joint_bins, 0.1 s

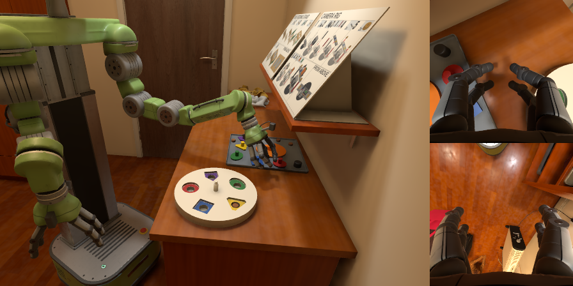R joints 20 -35 95 57 70 -160 4, 417 -322 26, 0 0 -100, 70 71 0, 126, tips 18 -74 147, 18 74 147, -18 74 147, -18 -74 147. L joints 8 18 55 41 36 -97 109, 735 263 76, 57 -4 -82, -6 -100 0, 27, tips 18 22 146, 18 -21 146, -18 -21 146, -18 22 146. Torso joints 535. Base. Camera 946 -510 551, -44 77 -46, 86 51 3

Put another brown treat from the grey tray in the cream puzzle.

128 128 128 128 128 128 128 255 128 128 128 128 128 128 128 128 128 128 128 128 135 127 126 130 125 136 125 43 128 124 127 128 133 127 128 133 127 128 123 127 128 128 128 128
